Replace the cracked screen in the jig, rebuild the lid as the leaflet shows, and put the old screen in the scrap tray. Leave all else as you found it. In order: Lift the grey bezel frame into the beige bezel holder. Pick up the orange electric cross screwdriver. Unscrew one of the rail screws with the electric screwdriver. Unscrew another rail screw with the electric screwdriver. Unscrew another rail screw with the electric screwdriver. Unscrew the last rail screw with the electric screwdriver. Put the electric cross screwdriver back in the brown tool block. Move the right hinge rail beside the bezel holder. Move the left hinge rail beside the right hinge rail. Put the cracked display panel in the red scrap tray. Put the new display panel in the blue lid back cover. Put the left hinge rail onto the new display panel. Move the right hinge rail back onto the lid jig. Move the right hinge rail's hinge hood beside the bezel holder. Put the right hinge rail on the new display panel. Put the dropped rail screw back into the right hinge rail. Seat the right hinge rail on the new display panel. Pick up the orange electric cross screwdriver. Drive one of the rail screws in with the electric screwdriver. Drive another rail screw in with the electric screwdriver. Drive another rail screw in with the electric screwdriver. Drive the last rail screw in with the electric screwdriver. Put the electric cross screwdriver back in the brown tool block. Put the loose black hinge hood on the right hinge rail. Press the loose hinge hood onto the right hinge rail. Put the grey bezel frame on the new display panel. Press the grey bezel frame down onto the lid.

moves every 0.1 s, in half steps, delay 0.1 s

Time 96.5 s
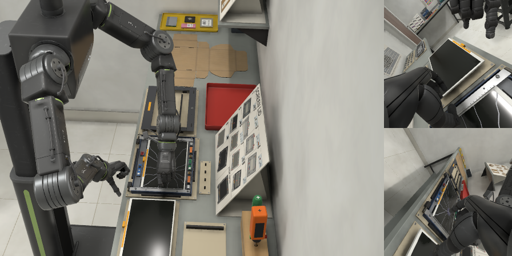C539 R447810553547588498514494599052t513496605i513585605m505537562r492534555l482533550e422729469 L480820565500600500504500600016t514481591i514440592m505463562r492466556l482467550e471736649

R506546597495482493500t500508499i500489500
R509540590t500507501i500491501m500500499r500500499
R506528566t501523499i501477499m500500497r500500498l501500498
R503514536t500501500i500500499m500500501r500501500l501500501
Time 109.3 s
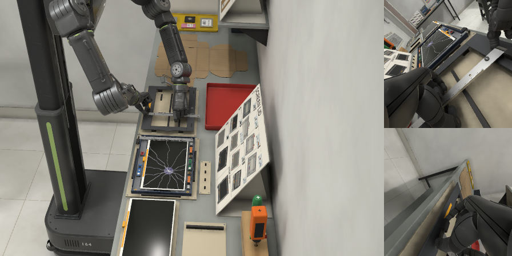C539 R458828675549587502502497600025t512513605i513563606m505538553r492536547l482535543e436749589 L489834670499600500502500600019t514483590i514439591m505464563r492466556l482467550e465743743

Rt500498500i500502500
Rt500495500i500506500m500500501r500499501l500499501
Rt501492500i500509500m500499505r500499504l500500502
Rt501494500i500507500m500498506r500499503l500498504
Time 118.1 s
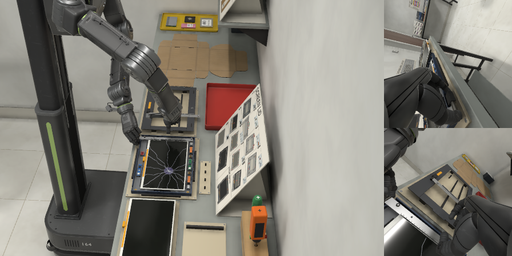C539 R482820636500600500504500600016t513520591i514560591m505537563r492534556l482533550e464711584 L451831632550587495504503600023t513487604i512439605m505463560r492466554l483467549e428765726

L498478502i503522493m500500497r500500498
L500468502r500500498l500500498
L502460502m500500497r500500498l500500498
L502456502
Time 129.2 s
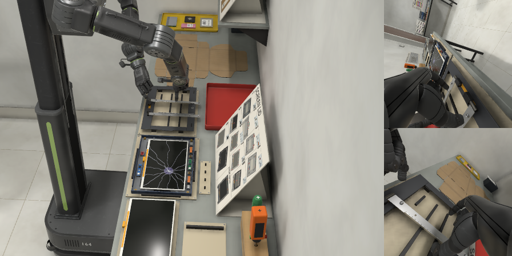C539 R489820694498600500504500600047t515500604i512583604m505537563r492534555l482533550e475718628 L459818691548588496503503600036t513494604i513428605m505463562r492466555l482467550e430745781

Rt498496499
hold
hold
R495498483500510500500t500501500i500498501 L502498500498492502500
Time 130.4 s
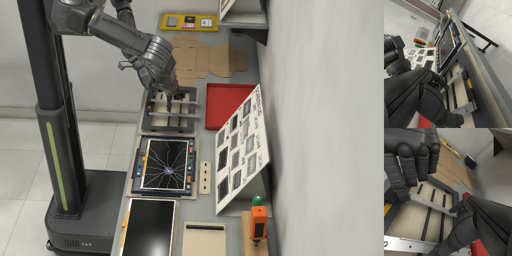C539 R485820677499600501543499590054t513494605i513585605m505537563r492534555l482533550e473718609 L463818692538592503468511594036t513494604i513428605m505463562r492466555l482467550e423749780

R482498426500548500500t500510502i500490502m500500498r500500498l500500498e446532408 L517500505490458510500i500499500
R482498426500546500500t500501500i500498500m500500499r500500501l501500500e441532412 L517500503490456510500
R482498426500546500500t500506501i500493501m500500499r500500499l500500499e440528422 L517500505488456510500
R480498426500548500500t500495499i500504499m500500501r500500501l500500501e444522431 L519500505488458512500
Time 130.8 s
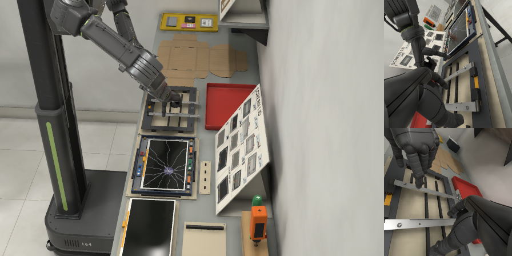C539 R482819664499600502567499574044t513500606i513578606m505537561r492534555l482533549e465723594 L466818693531595506445513582036t513494604i513427605m505463562r492466555l482467550e418752777

R482498428500548500500t500498500i500501500e446518439 L519498505490458512500t500501500
R482500428500548500500t500505500i500495500m500500499r500500499l500500499e447514445 L518500507490458512500
R482498428502548500500t500501499i500499499m500500501r500500501l500500501e448510451 L518498507490458510500
R480498428502548498500i500500499 L518500507490458510500
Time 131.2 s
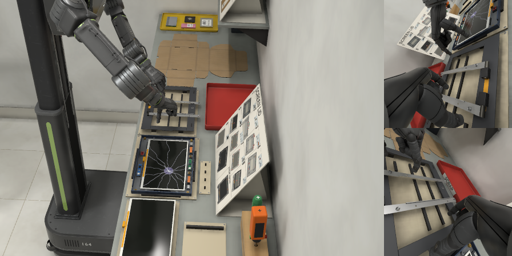C539 R480819652500600503585499553042t513501606i513576607m505537562r492534555l482533549e456726582 L469818694522597506425513565036t513494604i513427605m505463562r492466555l482467550e414755774

R481498430500548498500t500498499i500501499m500500501r500500501l500500501 L517500505490458512500
R481498430500548500500t500502499 L517500505490458512500
R482498428500548500500t500503500i500496500m500500499l500500499 L518500507490458512500
R483498430500546500500t499500500i500498500e460500469 L518500507490456512500
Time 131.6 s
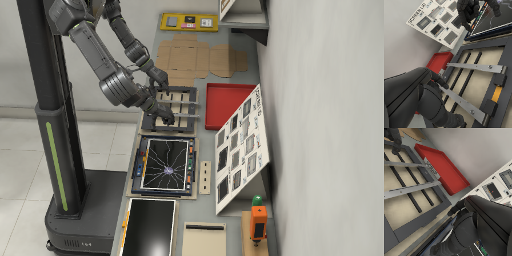C539 R477819638501600503597499523041t513502605i513575605m505537562r492534556l482533550e445728573 L472818695513599503409510541037t513494604i513427605m505463562r492466555l482467550e410758768

R483498432500544500500t500501500e465498474 L518500507490456512500
R485498444500538500500t500508500i500493500r500500499e472498479 L518500507490458512500
R488498458500530498500t500501500i500499500m500500501r499500500e479498486 L516500507490460510500
R491500473500518498500t500502500i500497500 L514500508491466508500
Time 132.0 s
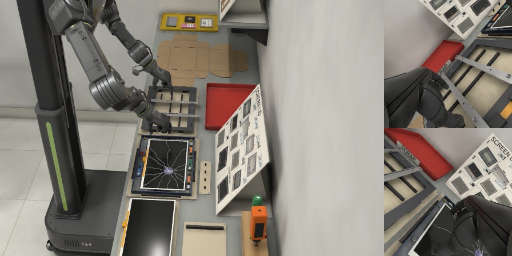C539 R474819628502600503600498500034t513506605i513570606m505537562r492534555l482533550e439727569 L475819696505600499401505516037t513494604i513427605m505463562r492466555l482467550e408761762

Rt500499500i500503500l500500501 L509500506493474507500
L505500503
Rr501500500 L503500504498492502500
hold
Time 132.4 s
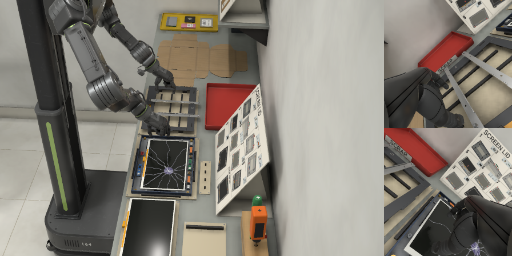C539 R474819626502600503600498496036t513506605i513573606m505537563r491534556l482533550e438727568 L477819697502600497400502505037t513494604i513427605m505463562r492466555l482467550e407762760

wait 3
R498498502
R499498504
L498498502
hold
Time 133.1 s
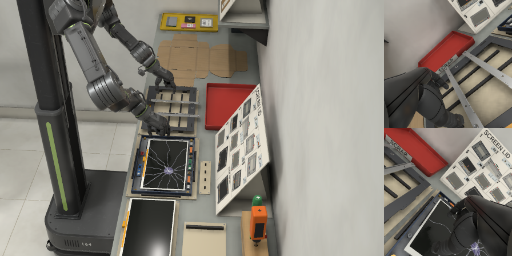C539 R474819626502600503600498496037t513506605i513573606m505537563r492534555l482533550e438727568 L477819697502600496400502504037t513494604i513427605m505463562r492466555l482467550e407762759

hold
hold
hold
B498494500
B495484500
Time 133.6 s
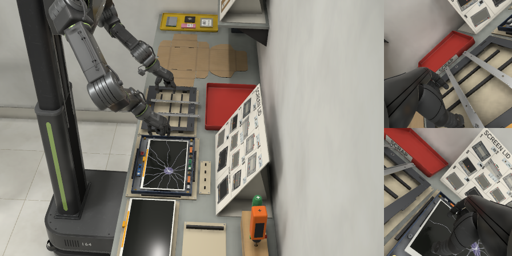C539 R474819626502600503600498496037t513506605i513573606m505537563r492534555l482533550e438727569 L477819697502600496400502504037t513494604i513427605m505463562r492466555l482467550e407762759

B492472501
B489461501
B486452501
B485445500
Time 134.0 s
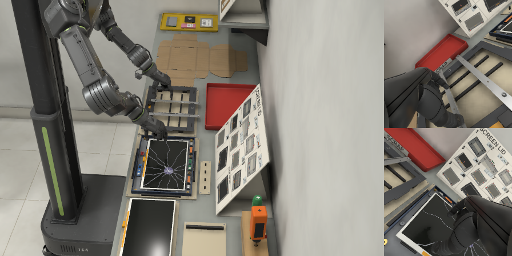C539 R470818617502600503600498496037t513506605i513573606m505537563r492534555l482533550e435727558 L473819688502600496400502504037t513494604i513427605m505463562r492466555l482467550e403762749

B484441500
B483440501
B483441501
B484444501
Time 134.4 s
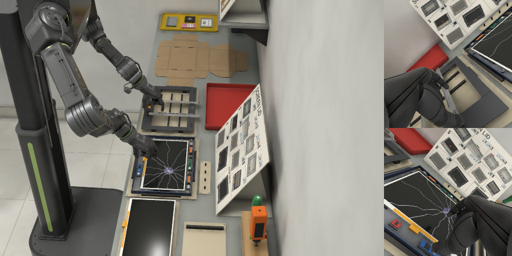C539 R462819592502600503600498496037t513506605i513573606m505537563r492534555l482533550e427727534 L465819663502600497400502504037t513494604i513427605m505463562r492466555l482467550e395762725

B485450501
B488458501
B491467500
B494478500
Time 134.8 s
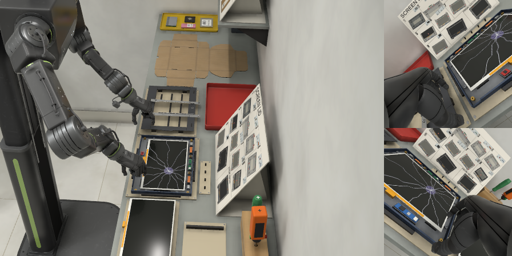C539 R455819571502600504600498497037t513506605i513573606m505537563r492534555l482533550e420727513 L457819641502600497400502503037t513494604i513427605m505463562r492466555l482467550e387762704

hold
hold
hold
hold
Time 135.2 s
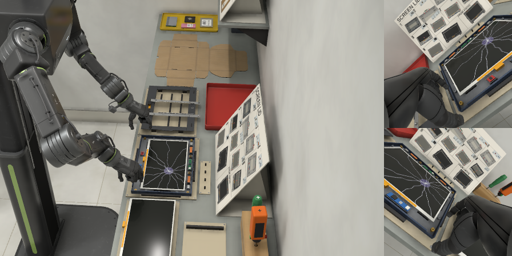C539 R453819566502600503600498497037t513506605i513573606m505537563r492534555l482533550e418727508 L456819637502600496400502503037t513494604i513427605m505463562r492466555l482467550e386762699

hold
hold
hold
hold
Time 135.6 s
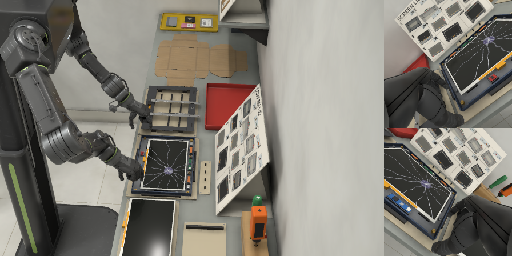C539 R453819566502600503600498497037t513506605i513573606m505537563r492534555l482533550e418727508 L456819637502600496400502503037t513494604i513427605m505463562r492466555l482467550e386762699

hold
R499522504 L499522504
R496544503 L496544503
R496560501500502500500 L496560503
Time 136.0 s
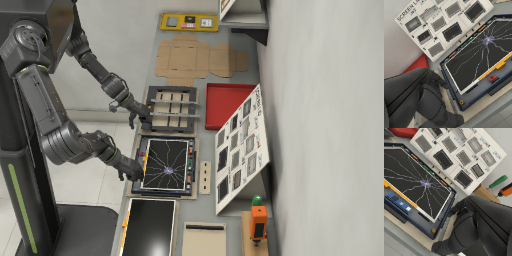C539 R453819566502600503600498497037t513506605i513573606m505537563r492534555l482533550e418728508 L456819637502600496400502503037t513494604i513427605m505463562r492466555l482467550e386762698

R496558501 L498558502500502500500
R498548502 L498548502
R498536502e506518519 L498536502
R499520506 L498522498
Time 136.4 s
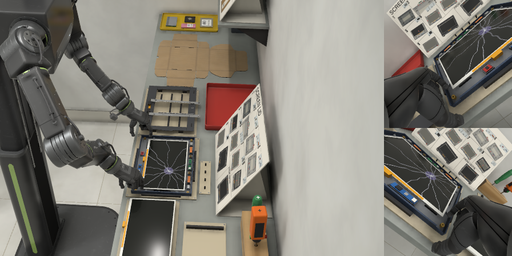C539 R453830566502600503600498496037t513506605i513573606m505537563r492534555l482533550e418734513 L456830637502600496400502504037t513494604i513427605m505463562r492466555l482467550e386763695

R498508509 L497510494
R498502513 L496504491i500499500
R500502512 L498502488
R500502510
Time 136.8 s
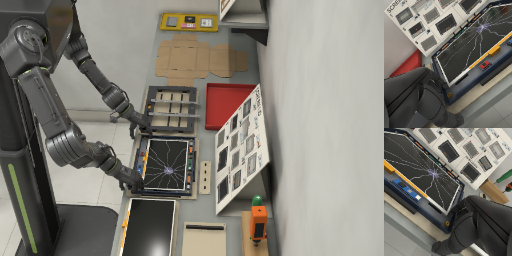C539 R453832567503600503600497496037t513506605i512574605m505537563r492534555l482533550e419735514 L455832636502600496400503504037t513494604i512426605m505463562r492466555l482467550e386763694

R500502508502498502500 L499502494498500502500i502501500
R499500504511498502500 L500502498490500502500
R498500502518498501500i503500500 L498500500480500502500i504501501
R498498500527498501500 L498498502472502501500
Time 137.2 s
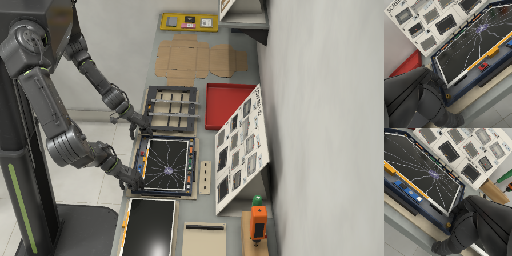C539 R453832568503600506600497495037t513506605i510574605m505537563r492534555l482533550e418735514 L456832635502600494400502503037t513495604i510426605m505463562r492466555l482467550e385763695

R498498500531498500500i504500501 L498498502468502502500i504501501
R498496500535498500500i505499501 L500496502466502502500i504501501
R498494500534498498500 L498494502466502502500i504501501
R498490500534498498500e474494481 L498490502466502502500i505501501
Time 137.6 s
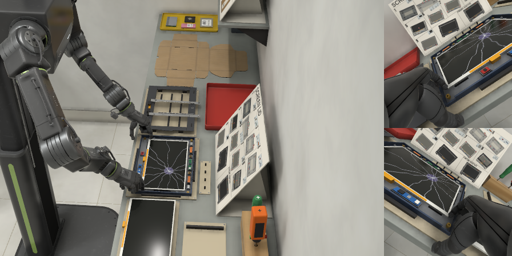C539 R453831567503598521600498495037t513505605i511574605m505537563r492534555l482533550e414734511 L456831636502598479400502503037t513495604i511426605m505463562r492466555l482467550e385762699

R498486502532498498500i505499501 L498488500468502502500
R498484502530498498500 L498486500470502502500
R494484503526498499500 L496484499474502501500
R483488505i506499500 L483488497i505502500
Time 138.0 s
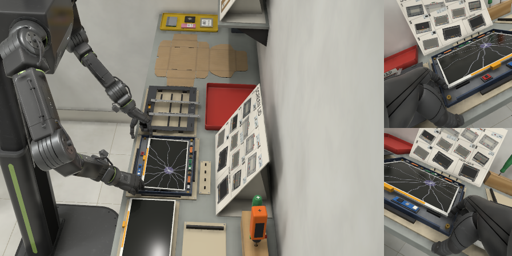C539 R453830567504592538600498494037t513505605i511574606m505537563r492534555l482533550e410733507 L456830636500592462400501502037t513495604i511426606m505463562r492466555l482467550e385760704

R471492508 L471492497490502500500
R461494511 L461496497i505502500e477494508
R459496510 L458496496
R459496510 L457498496i505503500
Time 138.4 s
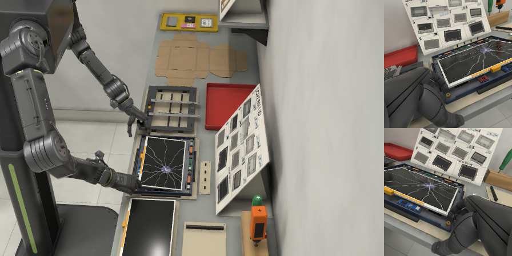C539 R449828567504590544600498494038t513505605i513575605m505537563r492534555l482533550e405733505 L451828637500589455400501502038t513495604i512426605m505463562r492466555l482467550e380758707

R461498511 L458500496
R470504512502496500500i505497501 L469506496i505503501
R481510510t500498500i505499501 L481510495t500501500i505501501
R491510506500496500500 L491508498502502500500
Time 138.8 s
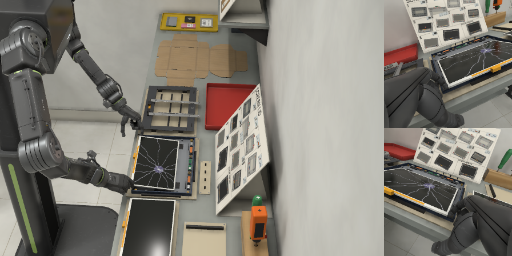C539 R443829567504590544600498494037t513505605i513574605m505537563r492534555l482533550e402733504 L446829637500589455400501502038t513495604i512426605m505463562r492466555l482467550e376757706

R496504501498496500500t500497500i505500501 L496504503t500502500i505500501
R497500496496498501500i504500501 L499500506504502499500t500502500
R499496494494498501500 L500498508506504499500
R506484497488498500500i503500500 L505484505512504500500i503500501
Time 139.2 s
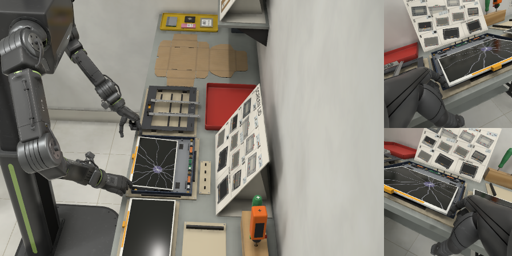C539 R442830566504590543600498494041t513503605i515576606m505537563r492534555l482533550e402733504 L445830638501590456400502502040t512496604i515425606m505463562r492466555l482467550e375757706

R516470499480498502500t500501500i499499500e529476494 L514470501520502500500t500499500i499501500
R537470503471498506500t499500500i497501500m500500499l501500499 L538470497529502505500t500499500
R560478505463498511500t499501500i496501500r500500499 L560480493536502507500i496500499
R572488507460496514500m500500498 L575490490540502509500t500498500
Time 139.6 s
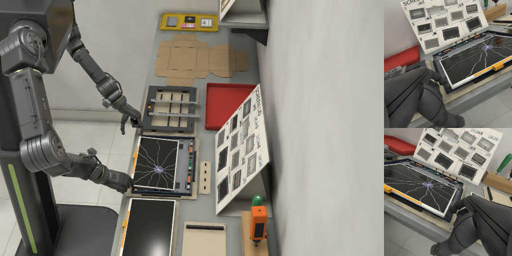C539 R445826566503594534600499495041t513503605i515575606m505537563r492534555l482533550e406730504 L447827638500594466400501503039t512497604i516426606m505463562r492466555l482467550e378757707

R577492508460496514500m500500501r499500500 L577492489540502509500t500498500i498500500m500500499r500500499l500500499
R565494508465498511500t500502500i499498500m500500501e576490538 L566492492536502507500i499502500m500501500r501500500l501500500e575516457
R550494507473498509500r500500501l500500501 L549492493527502505500i500501500m500500501r500500501
R529494505 L528494495517502503500m500500501r500500501l500500501
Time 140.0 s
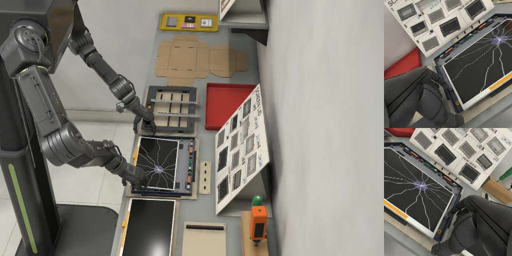C539 R457825566495599513600505496040t512503605i513576606m505537562r491534555l482533550e419729509 L460826637494599488400495504038t513495604i513426605m505463562r492466555l482467549e391761700

Rt501500500i500502500
Rm500500499r500500499l500500499
Rt500501500i500499500m499500500r499500500l500500499 Lt500501500
Rt500499500i501501500m500500499r500500499
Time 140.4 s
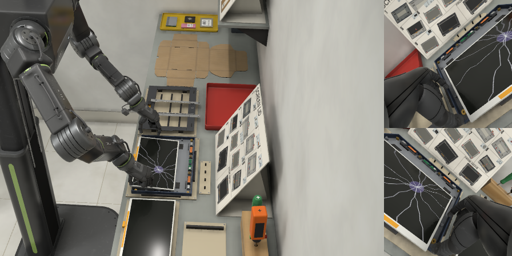C539 R461825566493600506600507496039t513504605i512576606m505537562r492534556l482533550e424728512 L464825637493600495400493504037t512494604i513426605m505463563r492466556l482467550e396762697

hold
Rt500499500
Rm500500499l500500499
Rr500500499
hold
hold
Rt500501500
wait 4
R498512498498500498500 L498512502
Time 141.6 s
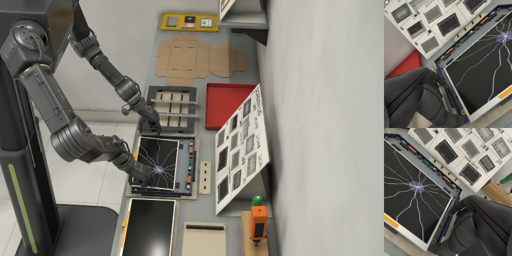C539 R461825566493600506600507496040t513504605i513577606m505537561r492534554l482533549e424728512 L464825637493600495400493504038t512495604i513426605m505463563r492466556l482467550e396762697

R498524498 L498522502
R498530498 L498530500500498500500
R498526500 L498526498
R499516504 L497518496
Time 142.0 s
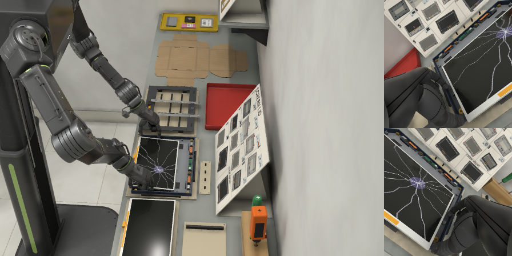C539 R461829566493600505600507496040t513504605i513577606m505537561r492534554l482533549e423731514 L464829637493600495400493503038t512495604i513426605m505463563r492466556l482467550e396763695

R498508509 L497508493
R500500512 L498502490
R498500513 L498498488
L498498490
